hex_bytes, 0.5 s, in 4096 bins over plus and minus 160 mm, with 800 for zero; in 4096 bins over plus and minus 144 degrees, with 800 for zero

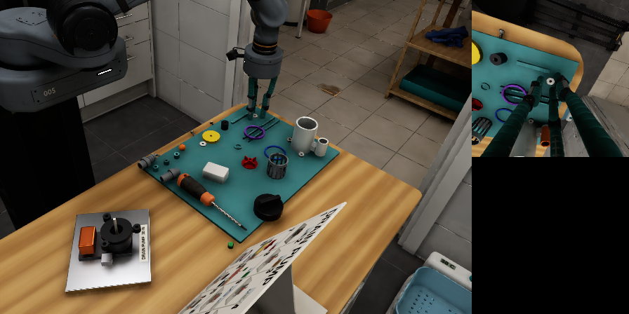R 111 649 950, 0 100 0, -31 0 95, 28. Base. Camera 672, 5 65 75, 100 -8 0

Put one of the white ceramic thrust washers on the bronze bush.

805802804800800800E77800800800
